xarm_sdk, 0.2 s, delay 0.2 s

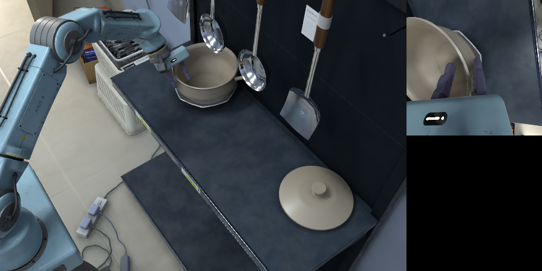R 665 197 102, 15 -55 -82, -96 11 -25, 36. Camera 180 -674 1114, 34 51 -79, 82 -57 -1
arm.set_servo_cartesian([664.6, 196.6, 101.5, -163.1, -31.1, -105.5])
arm.set_gripper_position(431)

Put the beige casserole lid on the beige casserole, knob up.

arm.set_servo_cartesian([654.6, 216.8, 160.4, -163.4, -32.4, -99.7])
